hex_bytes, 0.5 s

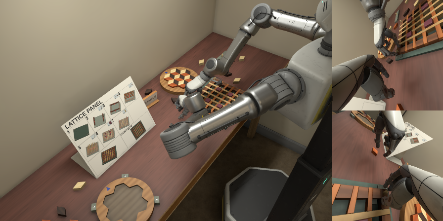R 124 1118 1175, -7 100 6, -93 -4 -37, 26, tips 15 30 135, 26 72 135, 6 72 135, -11 43 71. L 52 1078 1036, -34 94 4, 3 5 -100, 21, tips 14 -25 134, 17 -77 136, 7 -47 80, -11 -43 71. Base. Camera 1966, -1 71 70, 100 2 0

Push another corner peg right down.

809929723800800800BE4800800800800800800800800800800800800800800800800800800CCE800800800800800800800800800800800800800800800
